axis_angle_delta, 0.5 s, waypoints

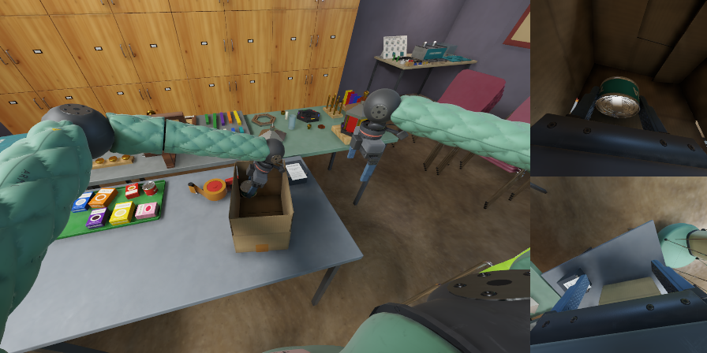R 541 -489 313, 0 0 -100, -96 27 0, 110. L 702 -143 150, 12 42 -90, -96 27 0, 65. Base. Camera 142 -33 750, 69 -22 -68, -31 -95 0

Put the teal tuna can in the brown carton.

right position: 0.0 0.0 0.0
left position: 0.2 -0.2 -10.1; rotation: -0.11 -0.65 -0.76 0.7; gripper: 5.5
base: 0.0 0.0 0.0
